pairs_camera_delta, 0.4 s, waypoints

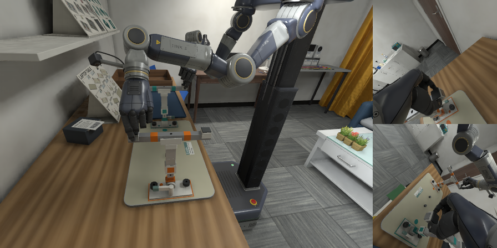R -7 -190 833, -37 83 42, 18 51 -84, 12, tips 15 28 124, 15 64 125, 7 45 63, -10 43 56, -22 42 51. L -141 24 453, -5 86 51, -14 -51 85, 12, tips 14 -27 124, 15 -64 125, 7 -45 62, -10 -43 56, -22 -42 51. Base. Camera 1298, 5 -86 -51

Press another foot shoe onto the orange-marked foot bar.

R: position x=+1 y=-2 z=-1 rotation rx=-0.1 ry=-0.1 rz=+0.1 grip=-12 thumb thumb_x=+1 thumb_y=+20 thumb_z=-7 index index_x=+3 index_y=-19 index_z=-7 middle middle_x=+0 middle_y=+0 middle_z=+0 ring ring_x=+0 ring_y=+0 ring_z=+0 little little_x=+1 little_y=-1 little_z=+1 | L: position x=+1 y=-1 z=-1 rotation rx=+0.0 ry=-0.1 rz=+0.1 grip=+52 thumb thumb_x=-1 thumb_y=+31 thumb_z=+1 index index_x=+4 index_y=-35 index_z=+0 middle middle_x=-3 middle_y=-38 middle_z=+61 ring ring_x=-2 ring_y=-15 ring_z=+57 little little_x=+3 little_y=+2 little_z=+38 | base forward=+0 left=+0 turn_left=+0.0
